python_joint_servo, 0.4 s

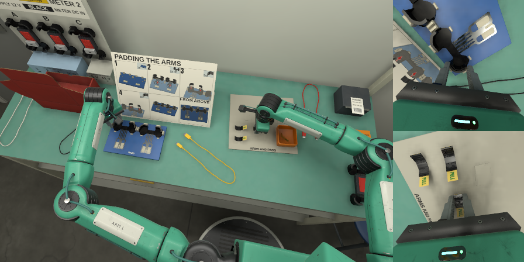R joints 90 1 -95 72 92 -85 -26, 614 103 18, -1 0 -100, 99 11 -1, 19. L joints 89 82 -90 73 -90 90 -142, 511 722 48, -1 0 -100, -73 69 1, 39. Torso joints 555. Base. Camera 145 271 996, 38 9 -92, 20 -98 -1
right.servo_j([1.563, 0.026, -1.659, 1.255, 1.599, -1.486, -0.451])
right.gripper.move(0.019)
left.servo_j([1.556, 1.428, -1.569, 1.275, -1.574, 1.564, -2.479])
left.gripper.move(0.039)
torso.move(0.555)
base.move(0.000, 0.000, 0.000)

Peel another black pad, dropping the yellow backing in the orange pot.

right.servo_j([1.561, 0.025, -1.660, 1.252, 1.599, -1.486, -0.452])
right.gripper.move(0.016)
